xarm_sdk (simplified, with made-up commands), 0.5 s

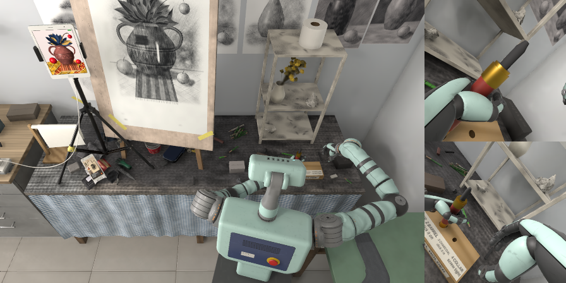R 566 -275 202, 0 0 -100, 91 42 0, 35, tips 12 16 104, 20 63 105, 5 63 105. L 592 -193 109, 19 -98 -2, -98 -19 8, 0, tips 29 -55 86, 17 -33 55, 5 -34 54. Base. Camera -495 66 1382, 64 16 -75, 25 -97 0
right.set_servo_cartesian([565.8, -275.2, 202.0, 179.9, -0.1, 114.9])
right.set_gripper_position(365)
right.move_thumb(12.4, 15.8, 104.3)
right.move_index(19.7, 62.9, 105.0)
right.move_middle(5.2, 63.2, 105.2)
left.set_servo_cartesian([591.9, -192.8, 109.2, 100.3, -85.0, 0.5])
left.set_gripper_position(0)
left.move_thumb(29.0, -54.6, 86.3)
left.move_index(17.1, -33.5, 54.7)
left.move_middle(4.5, -33.7, 53.9)
base.move(0.0, 0.0, 0.0)

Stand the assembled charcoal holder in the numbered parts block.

right.set_servo_cartesian([565.9, -275.1, 202.4, 179.9, -0.1, 114.9])
right.set_gripper_position(363)
right.move_thumb(12.5, 15.7, 104.2)
right.move_index(19.6, 62.7, 105.4)
right.move_middle(5.2, 63.1, 105.2)
left.set_servo_cartesian([591.6, -193.0, 103.2, 101.7, -85.0, -0.9])
left.move_thumb(28.7, -55.5, 85.8)
left.move_index(17.7, -38.0, 51.2)
left.move_middle(4.7, -37.6, 50.7)
base.move(0.1, 0.0, 0.0)
